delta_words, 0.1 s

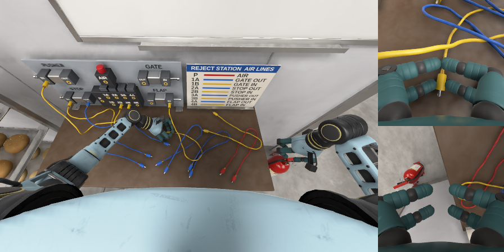R 391 544 164, 0 100 0, -95 0 31, 20, tips 19 -18 109, 19 18 109, -19 18 109, -19 -18 109. L -82 663 319, 75 66 1, 1 0 -100, 0, tips 18 7 109, 19 -8 109, -19 -14 108, -19 13 108. Base. Head 1 62. Camera 675, 0 88 47, 100 0 0

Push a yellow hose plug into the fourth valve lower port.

R right 0 open 1t500499499i500500500m500500500r500500500 L down 1 tipaway 0t500499498i500502497m500504498r500496498
